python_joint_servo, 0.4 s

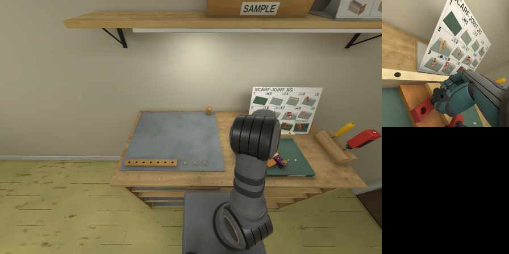R joints -24 24 -57 119 -147 -15 172, 448 -228 966, 0 2 -100, 68 -73 -1, 25, tips 13 21 104, 22 61 105, 5 56 105. Torso joints 575. Base. Head 0 49. Camera 17 158 1545, 66 0 -75, 0 -100 0
arm.servo_j([-0.411, 0.420, -1.001, 2.073, -2.566, -0.254, 3.009])
arm.gripper.move(0.025)
arm.move_thumb(0.013, 0.021, 0.104)
arm.move_index(0.022, 0.061, 0.105)
arm.move_middle(0.005, 0.056, 0.105)
torso.move(0.575)
base.move(0.000, 0.000, 0.000)
head.move(0.000, 0.849)

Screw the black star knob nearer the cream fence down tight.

arm.servo_j([-0.459, 0.454, -1.050, 2.071, -2.560, -0.271, 3.050])
arm.gripper.move(0.010)
arm.move_thumb(0.017, 0.049, 0.094)
arm.move_index(0.018, 0.046, 0.101)
arm.move_middle(0.005, 0.047, 0.101)
